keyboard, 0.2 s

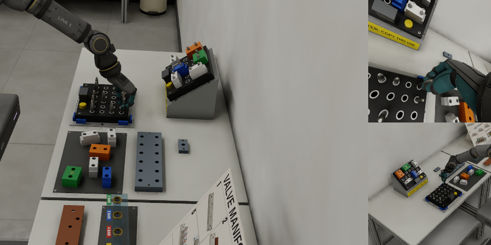R -121 812 1324, -14 97 22, 91 21 -36, 2, tips 13 31 104, 18 48 105, 3 44 105. Base. Camera 880, 4 55 84, 100 -8 0

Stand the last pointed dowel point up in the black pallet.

> d1 f2 s2 x2
